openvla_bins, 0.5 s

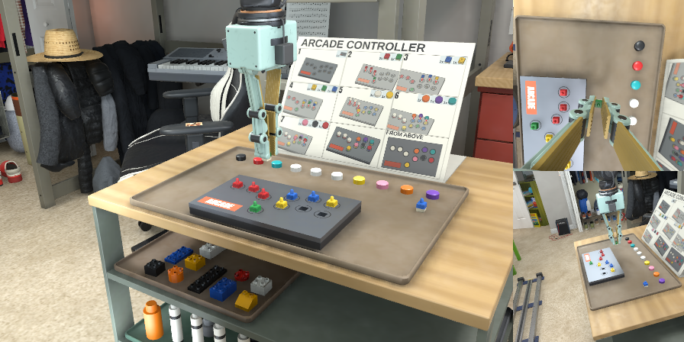R 20 -52 1035, 4 93 37, 63 -32 71, 13. Camera 418, -4 -93 -36

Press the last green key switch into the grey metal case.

156 156 51 128 119 125 0
